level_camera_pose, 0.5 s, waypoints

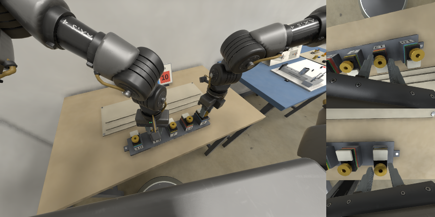R 201 412 316, 0 100 0, 82 0 57, 37. L -36 412 216, 0 100 0, -100 0 4, 37. Base. Head -10 50. Camera 1362, 0 77 64, 100 0 0
R550603329500600500582500557037 L491603304500600500400500504037 B500500500 E500500

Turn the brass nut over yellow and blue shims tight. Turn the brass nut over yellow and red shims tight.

R550603329500600500536500593037 L491603304500600500415500448037 E499500
